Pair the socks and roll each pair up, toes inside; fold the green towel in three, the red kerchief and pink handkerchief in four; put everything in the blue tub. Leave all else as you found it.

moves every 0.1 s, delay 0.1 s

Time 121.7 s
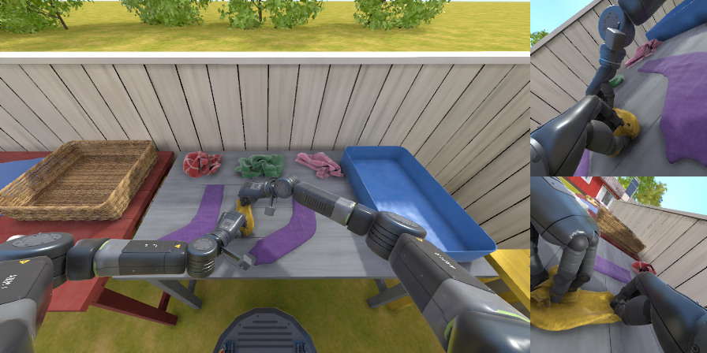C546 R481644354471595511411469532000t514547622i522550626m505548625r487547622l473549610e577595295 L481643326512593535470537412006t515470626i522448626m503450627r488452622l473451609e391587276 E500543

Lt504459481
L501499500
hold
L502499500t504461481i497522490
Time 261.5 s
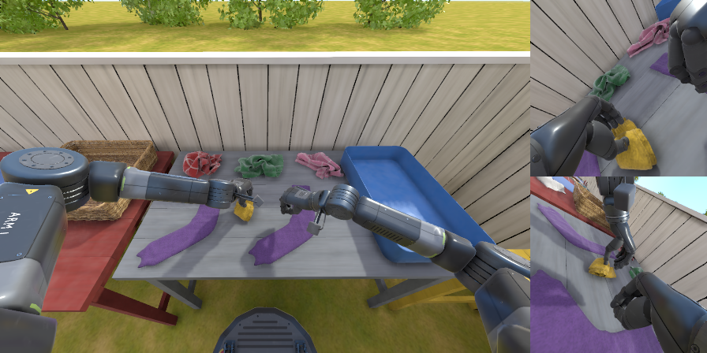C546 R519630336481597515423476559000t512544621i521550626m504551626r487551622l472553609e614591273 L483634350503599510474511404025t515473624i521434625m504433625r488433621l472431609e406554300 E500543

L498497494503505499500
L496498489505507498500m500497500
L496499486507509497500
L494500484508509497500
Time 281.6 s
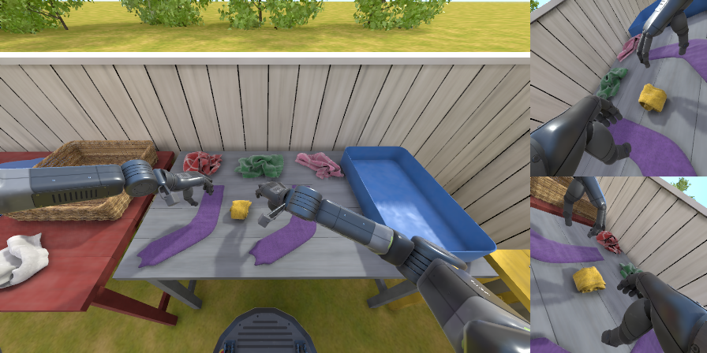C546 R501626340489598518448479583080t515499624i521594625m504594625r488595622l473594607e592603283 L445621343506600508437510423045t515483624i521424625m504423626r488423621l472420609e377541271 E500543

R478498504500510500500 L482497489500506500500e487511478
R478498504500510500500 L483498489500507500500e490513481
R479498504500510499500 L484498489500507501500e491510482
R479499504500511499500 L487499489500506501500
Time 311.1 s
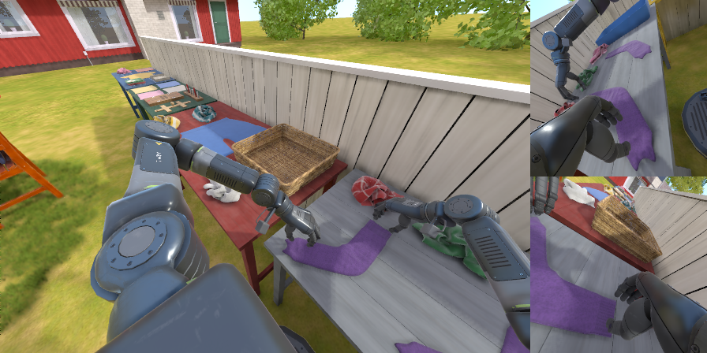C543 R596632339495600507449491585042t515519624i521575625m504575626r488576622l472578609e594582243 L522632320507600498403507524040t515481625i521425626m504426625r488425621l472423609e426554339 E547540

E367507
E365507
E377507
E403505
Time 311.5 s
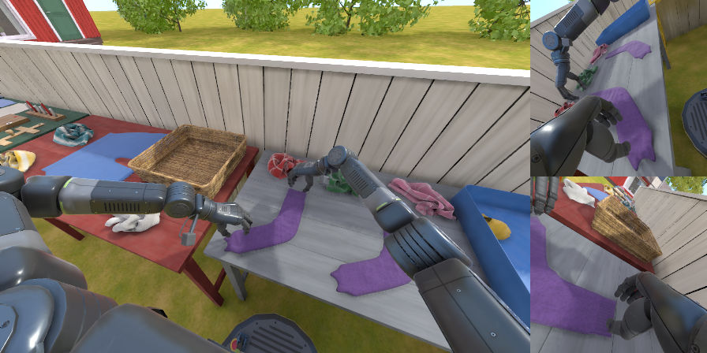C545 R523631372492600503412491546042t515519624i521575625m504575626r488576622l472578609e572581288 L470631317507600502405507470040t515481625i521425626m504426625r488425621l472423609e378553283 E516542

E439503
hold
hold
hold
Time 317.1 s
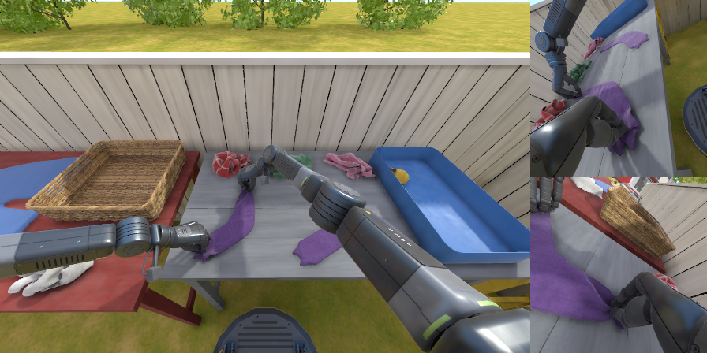C546 R481644373495600501402495517000t515539625i522550625m504550625r488547622l472549610e541579305 L449644308504600503416505445000t513452622i522452625m505449625r488453621l472451609e371557257 E500543

R502491498 L502490499
R503482498501500500500e522496505 L503481499
R504474496e527491507 L505474498
R505471495m500490495e525490506 L507471497t506472484
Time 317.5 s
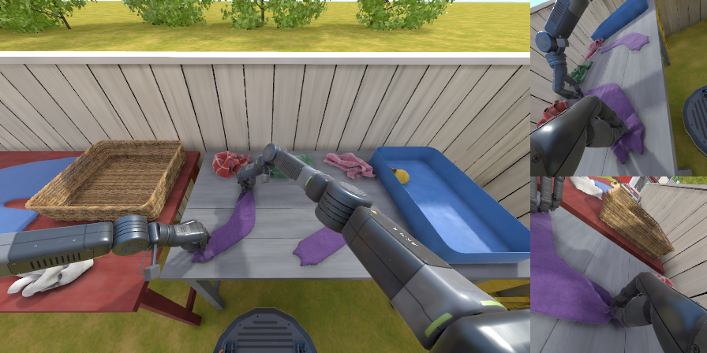C546 R481641372495600501402495517000t515539625i521550626m505550625r488547622l472549610e547578305 L450640307505600503417505445000t513451622i522452625m505448626r488453621l472451609e370556256 E500543

R506470494 L507471497
R507471494 L508472497499500500500
R509472494 L509472497t503496499i499502499m499504499r500496500l500496500
R510473494 L511472496
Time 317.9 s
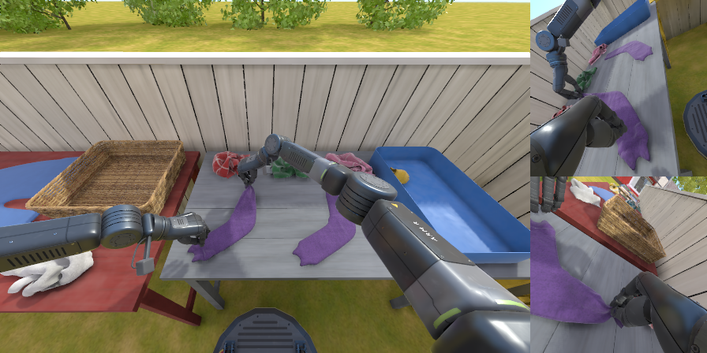C546 R483629370495600502402495517000t515540625i522550626m505550626r488547622l472549610e558574308 L452629306504600503417505445000t513451622i522452625m505448626r488453621l472451609e369553253 E500543

R512472494 L512473494t504487494i498508496m500506497l500497500
R513473493 L514474493t503491496i498506497m501504497
R514474492 L514475493t503494497i499505498m501503498
R512478493 L513478493i500504498m500503498
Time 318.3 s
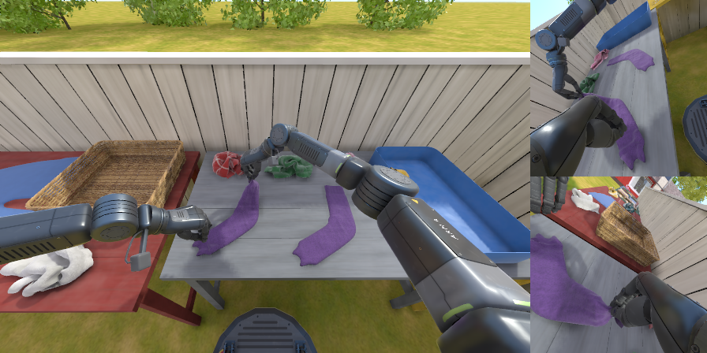C546 R488618368495600502402495517000t515540625i522550626m505550626r488547622l472549610e566571308 L456618305504600502417505445000t513453623i521450625m504448626r488449621l472447609e369550253 E500543

R510484494 L511484495t502500500i501502500m500502500
R506490496 L507491497t501501500i500501500
L503496498i500501500
Lt501501500i500501500m500501499
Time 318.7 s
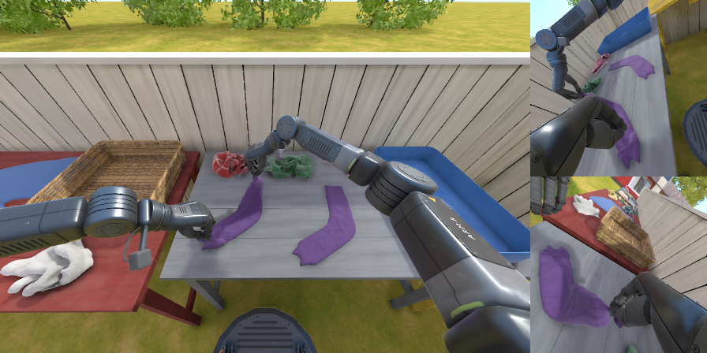C546 R492611366495600501402495517000t515540625i522550626m505550626r488547622l472549610e572568308 L460611303504600502417505445000t513454623i522449626m504448626r488449621l472447609e369549255 E500543

Lt501502500i500499500
L501499499t501501499
Lt501499499i500501500
L500501502t501504501i501496501m499496501r499495501l499496501
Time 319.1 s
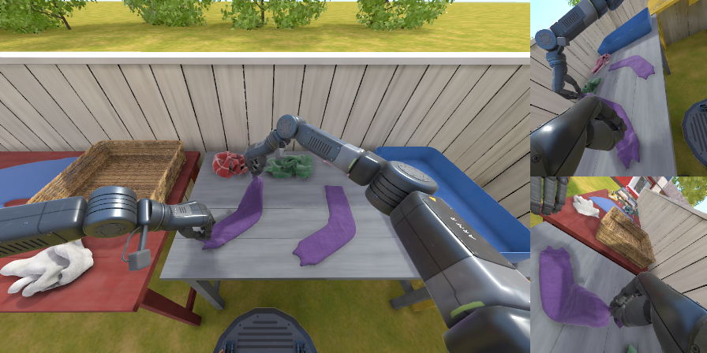C546 R492611366495600501402495517000t515540625i522550626m505550626r488547622l472549610e572568308 L461611303505600502416505445000t513456623i522449626m503449626r488449621l472447609e369549255 E500543

L499505505t500516502i502486502m499485501r499485501l498486501
L497510509500499501500t500526501i501476501m499474502r500477500l500479500e501499505
L495513512t500524501i499478500m501483500r501481500e502500506
R501499499 L495514514500498501500i499484499m501488499e503500508
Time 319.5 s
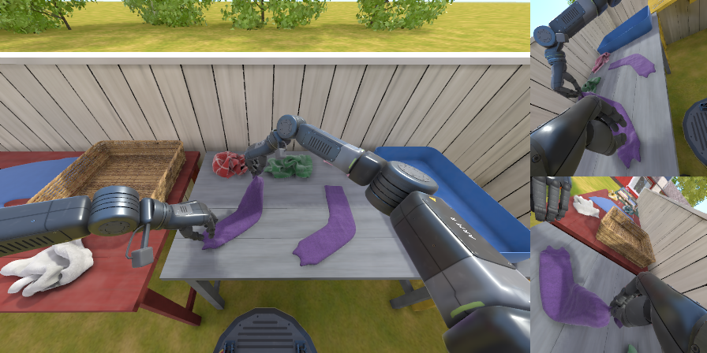C546 R492611366495600501402495517000t515540625i522550626m505550626r488547622l472549610e572568308 L460613305504600502417505445018t513469624i524437627m502435627r487436622l471435610e370549256 E500543

L495516514t501506500i498494499r500495500l501493499
L496516513501498500500
L497517512t501500500i499501499
L498518511500498501500
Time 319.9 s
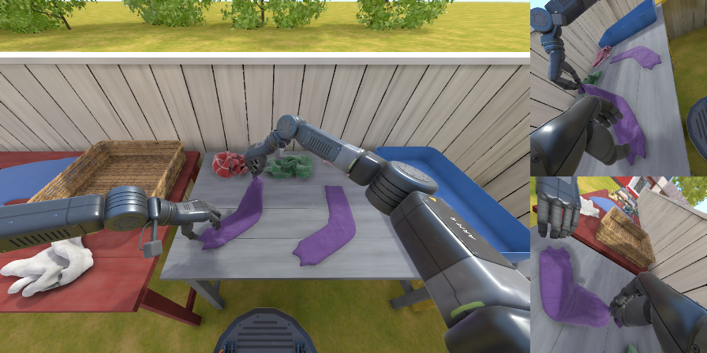C546 R492611366495600501402495517000t515540625i522550626m505550626r488547622l472549610e572568308 L457620311504600502418504443046t514484624i522422626m503424626r488424622l473423609e371550259 E500543

L499518511t501499500i499501499m501500499
L500518511500498501500
L500518511
L501519511500498500500
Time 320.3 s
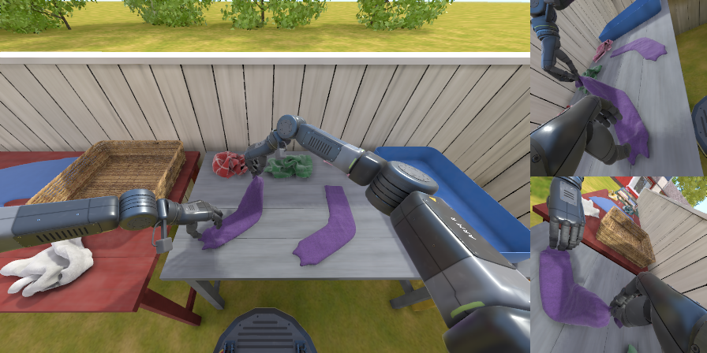C546 R492611366495600501402495517000t515540625i522550626m505550626r488547622l472549610e572568308 L456628316503600502419503441045t515483624i521424625m504424625r487424622l473422609e373552264 E500543

L501519510
L501520506501498500500
L501520503
L501518500
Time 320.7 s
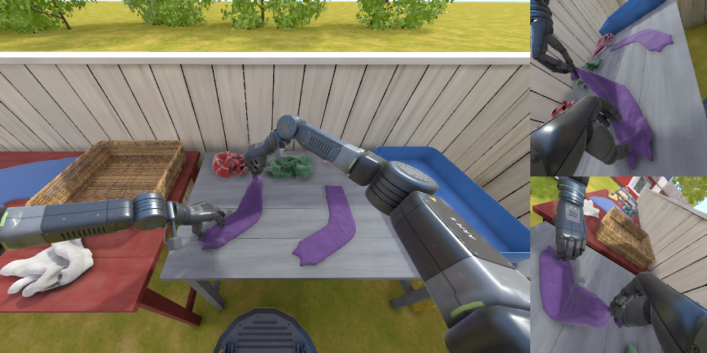C546 R492611366495600501402495517000t515540625i522550626m505550626r488547622l472549610e572568308 L456637320503600502421503439044t515483624i521424625m504424625r487424622l473422609e375556268 E500543

L501513500
L500507499
hold
hold
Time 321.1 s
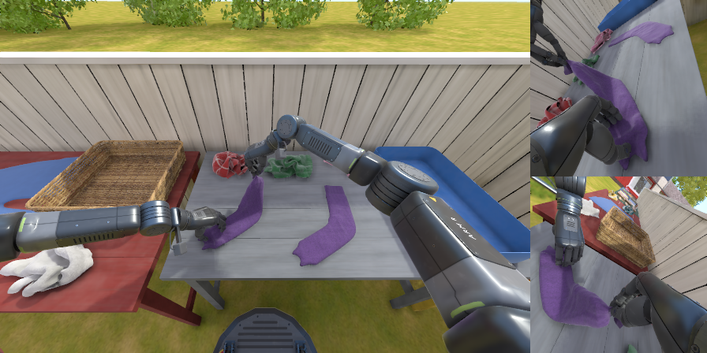C546 R492611366495600501402495517000t515540625i522550626m505550626r488547622l472549610e572568308 L456643321502600502421503439044t515483624i521424625m504424625r487424622l473422609e376560269 E500543

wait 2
L501500500
L501501500
L501502499
L501502499
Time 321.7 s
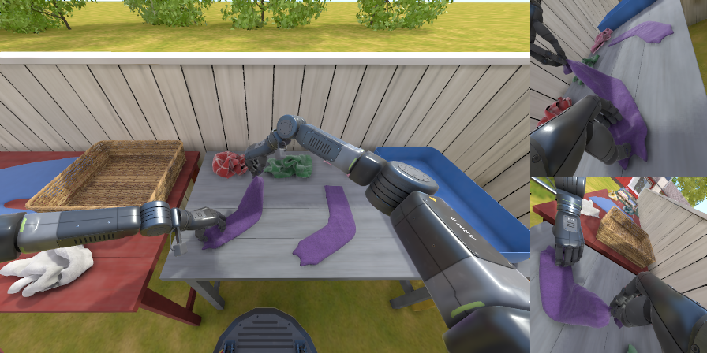C546 R492611366495600501402495517000t515540625i522550626m505550626r488547622l472549610e572568308 L456644321503600503421504439044t515483624i521424625m504424625r487424622l473422609e376560269 E500543

L501502499
L501503499
hold
hold
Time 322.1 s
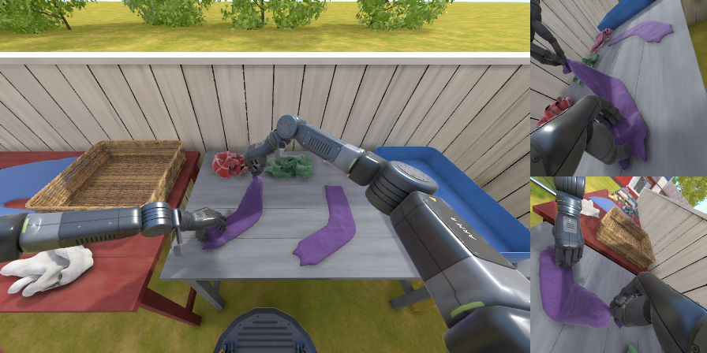C546 R492611366495600501402495517000t515540625i522550626m505550626r488547622l472549610e572568308 L456644321503600503421504439045t515484624i521424625m504424625r487424622l473422609e377560270 E500543

hold
Lt500496500i500504500m500504500r500505499l500505500
Lr500506499l500506500
Li500504500m500504500
L500501499t500495500i500504500m500504500r500505500l500505500
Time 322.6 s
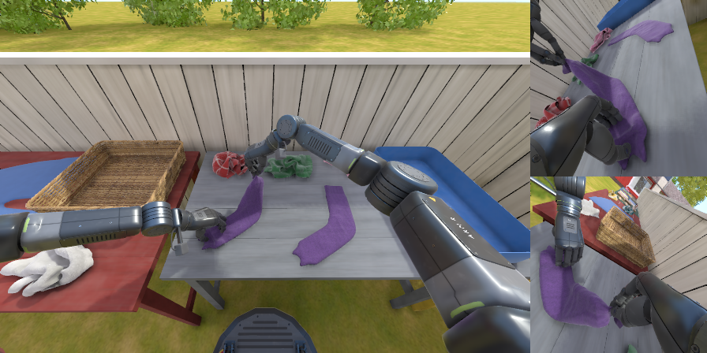C546 R492611366495600501402495517000t515540625i522550626m505550626r488547622l472549610e572568308 L456644321502600502421503438042t515483624i521427625m504426625r487427621l473425609e377560270 E500543

Li500504500m500504500r500504500l500505500
L501502499i500504500m500504500r500504500l500505500
Lt500496500i500504500m500504500r500504500l500505500
Lt500495500i500504500m500504500r500504500l500505500
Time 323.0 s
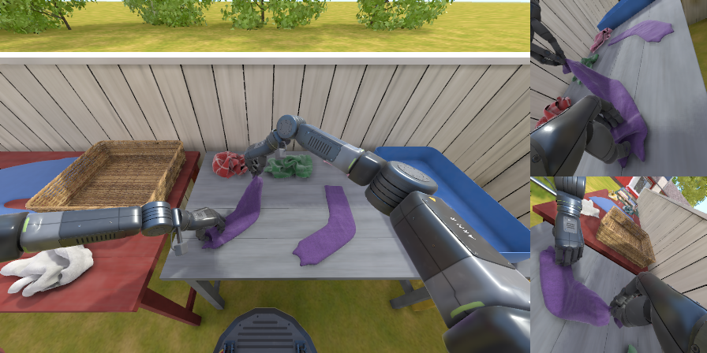C546 R492611366495600501402495517000t515540625i522550626m505550626r488547622l472549610e572568308 L456644321502600502421503439036t515481624i521431625m504430625r487432621l472431609e377560270 E500543

Li500504500m500504500r500504500l500505500
Lt501495500i500504500m500504500r500504500l500505500
Lt501495500i500504500m500504500r500504500l500505500
Lt500495500i500504500m500505500r500504500l500505500
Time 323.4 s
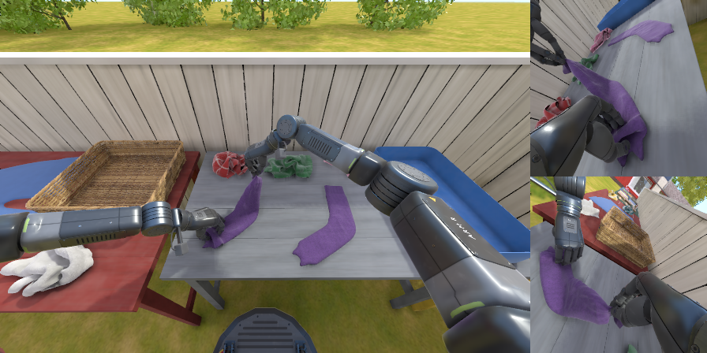C546 R492611366495600501402495517000t515540625i522550626m505550626r488547622l472549610e572568308 L456644321502600502421503438028t515478624i521436625m504436625r487437621l472437609e377560270 E500543

L501501498t500494500i500504500m500505500r500504500l500505500
Lt500494500i500505500m500505500r500504500l500505500
L500502499t501494500i500505500m500505500r500504500l500505500
Lt501494500i500505500m500505500r500504500l500505500
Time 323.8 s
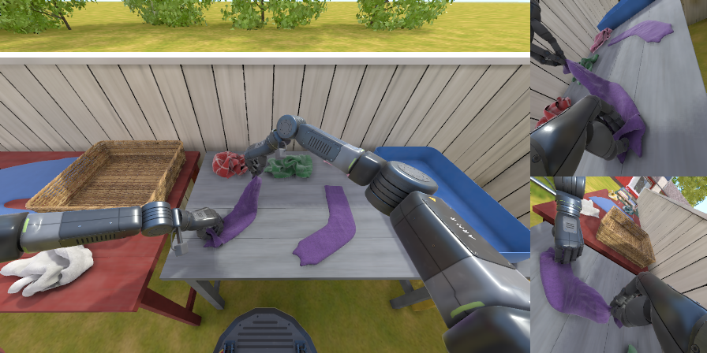C546 R492611366495600501402495517000t515540625i522550626m505550626r488547622l472549610e572568308 L456644321502600502421503439018t514473624i521441625m504441625r487442621l472444609e377560270 E500543

Lt501494500i500505500m500505500r500505500l500505500
Lt500494500i500505500m500505500r500505500l501504500
Lt500494500i500505500m500505500r500505500
Lt500494500i500506499m500505500r500505500
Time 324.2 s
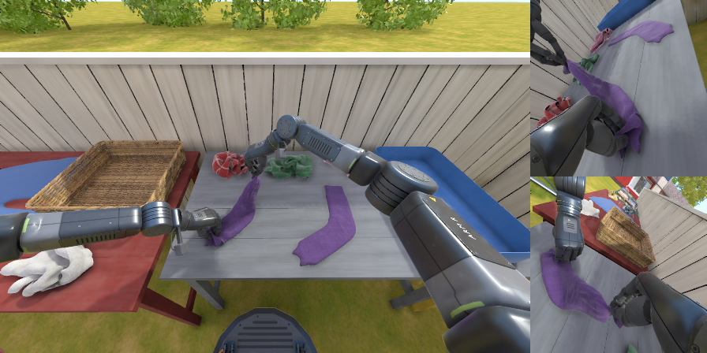C546 R492611366495600501402495517000t515540625i522550626m505550626r488547622l472549610e572568308 L456644321502600503421504439007t515468625i521446626m504447626r487448621l472450609e377560270 E500543

Lt500493500i500506499m500506500l500501500
hold
Lt501485495i499508497m500504497
Lt503471488i498515493m500508495
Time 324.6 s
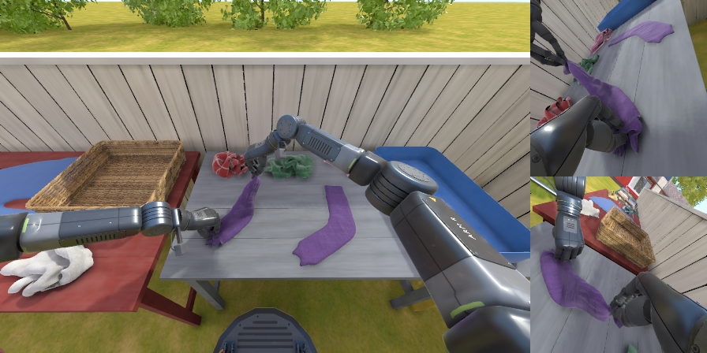C546 R492611366495600501402495517000t515540625i522550626m505550626r488547622l472549610e572568308 L456644321503600503421504439000t515466626i521450625m504451627r487453621l473451609e377560270 E500543

L500502498t505460480i498521490m501512493
hold
hold
Li497520490
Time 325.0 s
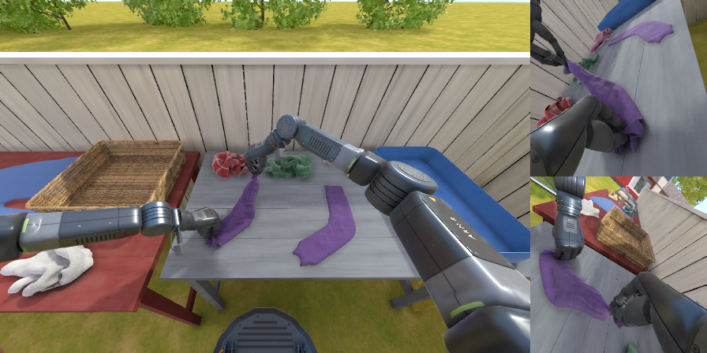C546 R492611366495600501402495517000t515540625i522550626m505550626r488547622l472549610e572568308 L456644321503600503421504439000t514464625i522451625m503453625r487453621l472451609e377560270 E500543

L500502499
hold
hold
L501503499
hold
L500502498
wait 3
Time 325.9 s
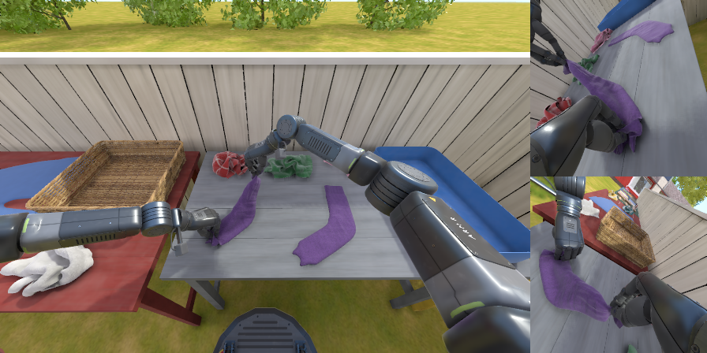C546 R492611366495600501402495517000t515540625i522550626m505550626r488547622l472549610e572568308 L456644321503600503421504439000t514463625i521450626m503453625r487453621l472451609e377560270 E500543

L500503498
hold
hold
hold
L500502498
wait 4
L501497497
L502490495499500500500
L503480492499501500500
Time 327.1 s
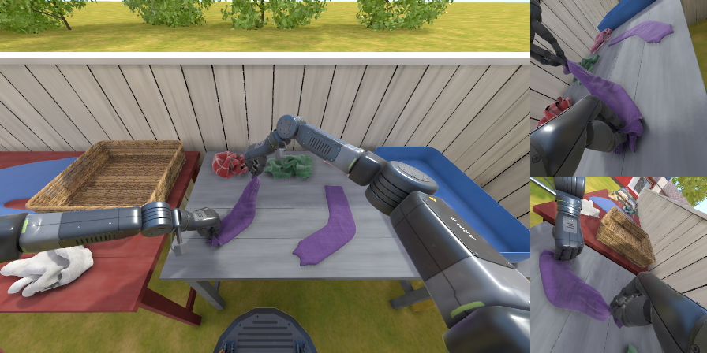C546 R492611366495600501402495517000t515540625i522550626m505550626r488547622l472549610e572568308 L456644321502600503421504439000t514463625i521450626m503452625r487453621l472451609e376560269 E500543

L504473490500502500500
L504471488500502500500
L505471487
L505472487499502500500
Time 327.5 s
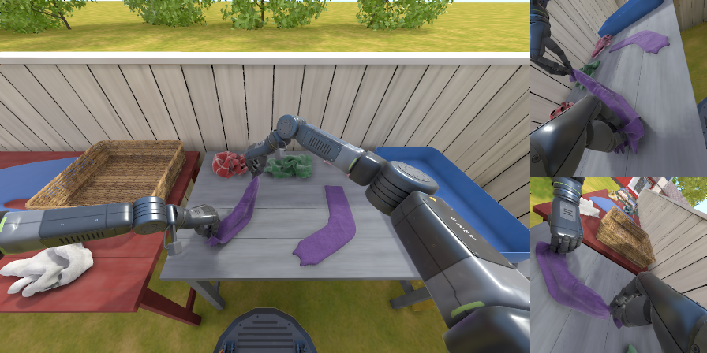C546 R492611366495600501402495517000t515540625i522550626m505550626r488547622l472549610e572568308 L457635317503600502420503440000t514463625i521450626m503452625r487453621l472451609e374556266 E500543

L505473486
L505473485500502500500
L505473483500502500500
L505474482500502500500
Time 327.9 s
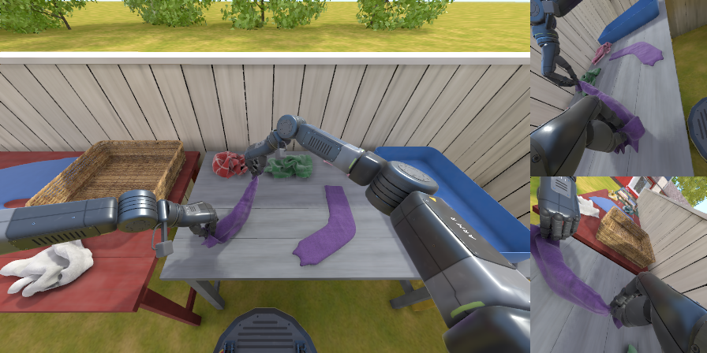C546 R492611366495600501402495517000t515540625i522550626m505550626r488547622l472549610e572568308 L459623311503600501419503442000t514463625i521450626m503452625r487453621l472451609e372553262 E500543

L505476481500502500500e497491491
L505481484500502500500
L504486488
L502493494
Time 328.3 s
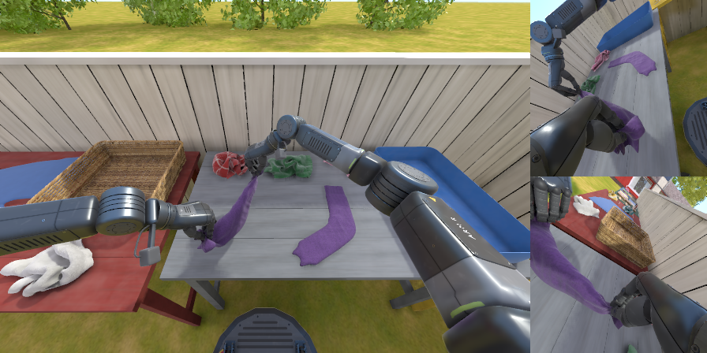C546 R492611366495600501402495517000t515540625i522550626m505550626r488547622l472549610e572568308 L461615305503600502417503444000t514463625i521450626m503452625r487453621l472451609e370549258 E500543

L501497497
hold
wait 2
B500499500
B500494500
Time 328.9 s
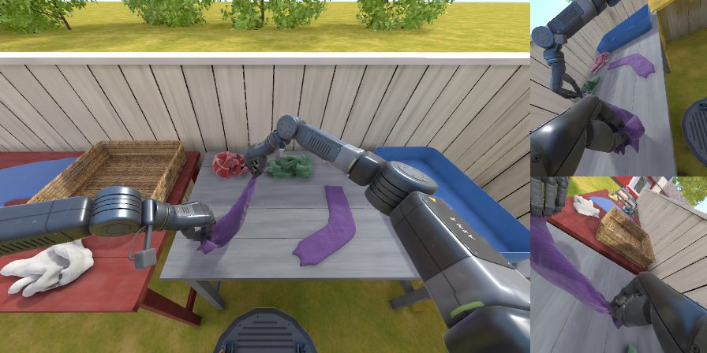C546 R492611366495600501402495517000t515540625i522550626m505550626r488547622l472549610e572568308 L461612303503600501417503445000t514463625i521450626m503452625r487453621l472451609e370549257 E500543

B500484500
B500473500
L505498499500501501500 B500463499
B500455499
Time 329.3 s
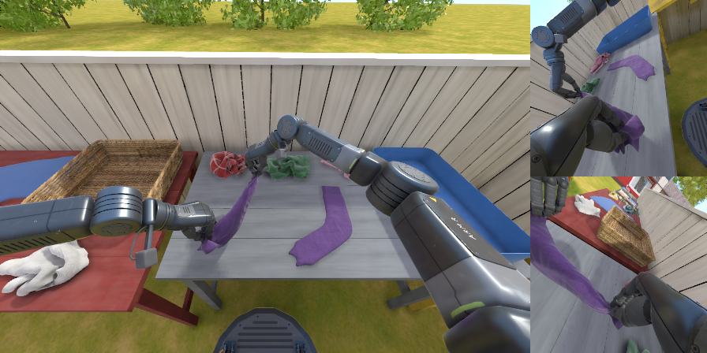C546 R493611366495600501402495517000t515540625i522550626m505550626r488547622l472549610e575568308 L462612303504600501417504445000t514463625i521450626m503452625r487453621l472451609e372549258 E500543

B500448499
B500442500
B500437500
B500435499
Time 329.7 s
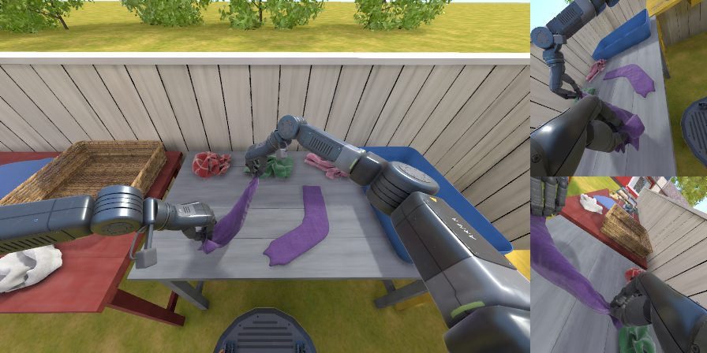C546 R492611366495600501402495517000t515540625i522550626m505550626r488547622l472549610e573568308 L462612303503600501416503445000t514463625i521450626m503452625r487453621l472451609e371549258 E500543

B500432499
B500432499
B501432500
L502499499 B501436499
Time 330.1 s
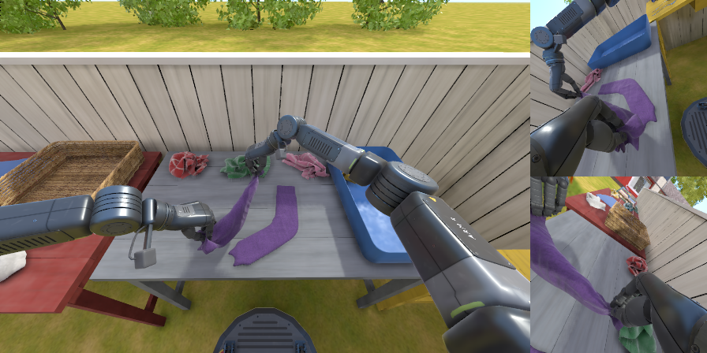C546 R492611366495600501402495517000t515540625i522550626m505550626r488547622l472549610e572568308 L461612303503600501416503445000t514463625i521450626m503452625r487453621l472451609e370549257 E500543

B500440499
B500446499
B500453500
B500462500
